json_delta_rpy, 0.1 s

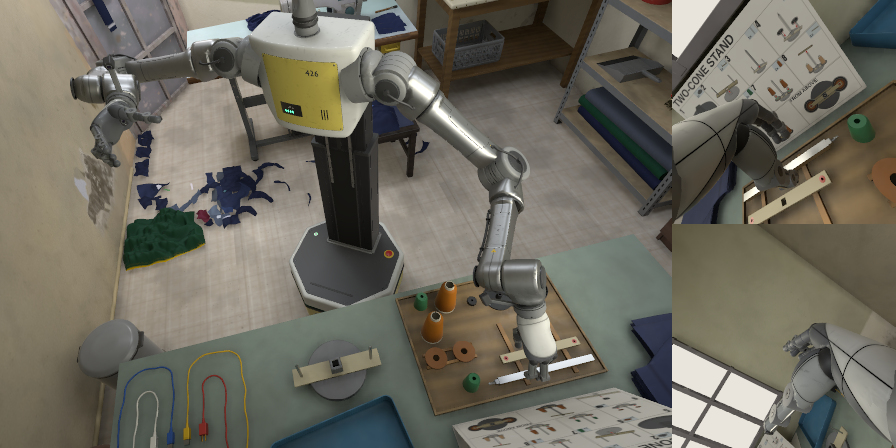R 532 -181 607, 23 97 8, 97 -22 -5, 104, tips 9 -10 133, 25 112 135, 7 113 135, -11 113 131. L 519 708 113, -5 8 -100, -83 -56 0, 53, tips 13 -16 134, 26 -85 136, 7 -85 136, -11 -43 71. Base. Camera 965 495 1104, -54 -29 -79, -37 92 -9

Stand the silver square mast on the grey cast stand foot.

{"right": {"position": {"x": 0.0, "y": 0.5, "z": 0.0}}, "left": {"position": {"x": -5.6, "y": 16.9, "z": -1.7}, "rotation": {"roll": 0.1, "pitch": 0.1, "yaw": 0.0}}}
